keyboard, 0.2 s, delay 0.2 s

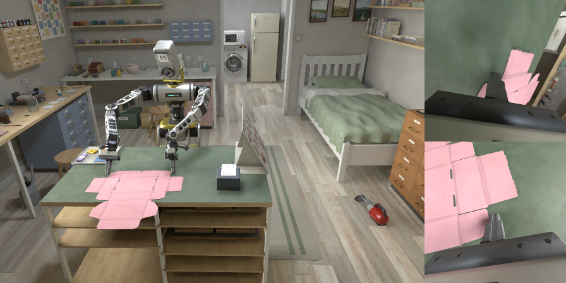R -624 868 1476, -8 80 -59, -100 -6 6, 0. L -247 868 1472, 6 76 -64, -2 -64 -77, 0. Base. Camera 1704, -1 42 91, 100 3 0

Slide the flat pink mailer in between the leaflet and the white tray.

L> a1
